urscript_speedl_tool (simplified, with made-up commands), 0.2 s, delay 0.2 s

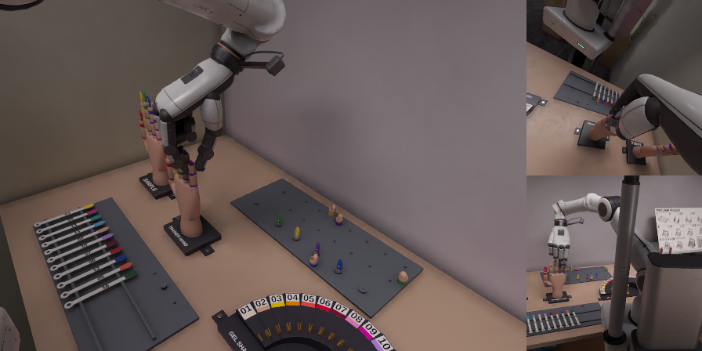R -133 341 573, -4 100 -2, -90 -5 -43, 0, tips 22 51 176, 23 82 177, 9 64 89, -14 61 80, -31 59 72. Base. Camera 548, 1 54 84, 100 -2 0

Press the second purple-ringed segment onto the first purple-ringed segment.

speedl(in_tool([0.000, -0.001, 0.036, 0.00, 0.00, 0.00]), a=5)
rq_move(255)
set_thumb([0.000, 0.000, 0.000])
set_index([0.000, 0.000, 0.000])
set_middle([0.000, -0.001, -0.005])
set_ring([0.001, 0.006, -0.004])
set_little([-0.001, 0.002, -0.005])
set_base([0.000, 0.000, 0.00])
